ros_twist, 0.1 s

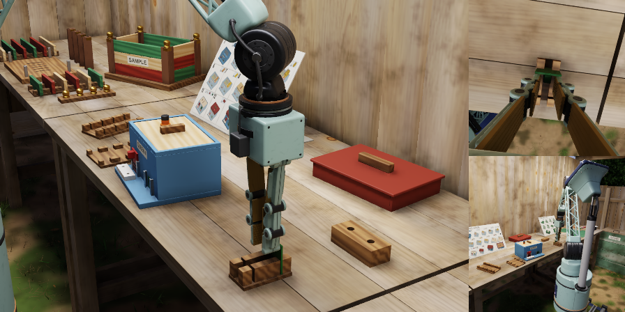R 129 -716 83, 1 0 -100, -58 -81 -1, 26. Base. Camera -806 -1092 634, 84 39 -37, 42 -91 0

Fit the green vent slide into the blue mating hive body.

twist: {linear: {x: 0.001, y: -0.001, z: -0.013}, angular: {x: 0.00, y: 0.00, z: 0.00}}
gripper: {position: 0.026}
cmd_vel: {linear: {x: 0.000, y: 0.000}, angular: {z: 0.00}}
